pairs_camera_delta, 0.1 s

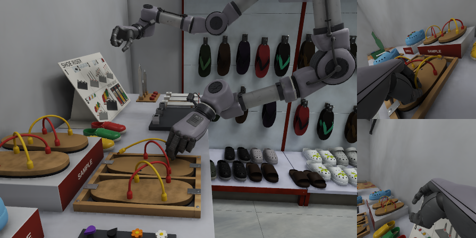R -238 -292 1037, -7 88 -46, -82 -32 -48, 11, tips 15 28 124, 22 65 125, 5 43 74, -11 40 66, -27 38 59. L -16 100 750, -35 88 32, 55 -9 83, 2, tips 16 -39 123, 21 -56 125, 5 -56 126, -12 -43 56, -28 -40 51. Base. Camera 390, 0 -94 -34

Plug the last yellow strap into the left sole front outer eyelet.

R: position x=+0 y=+0 z=+0 grip=+1 thumb thumb_x=+0 thumb_y=+0 thumb_z=+0 index index_x=+0 index_y=+0 index_z=+0 middle middle_x=+0 middle_y=+0 middle_z=-1 ring ring_x=+0 ring_y=+0 ring_z=+0 little little_x=+0 little_y=+0 little_z=+0 | L: position x=-1 y=-2 z=-2 rotation rx=-0.1 ry=+0.0 rz=+0.1 grip=-2 thumb thumb_x=+3 thumb_y=-30 thumb_z=-15 index index_x=-1 index_y=+17 index_z=-7 middle middle_x=+0 middle_y=+17 middle_z=-9 ring ring_x=+0 ring_y=+0 ring_z=+0 little little_x=+0 little_y=+1 little_z=+0 | base forward=+0 left=+0 turn_left=+0.0
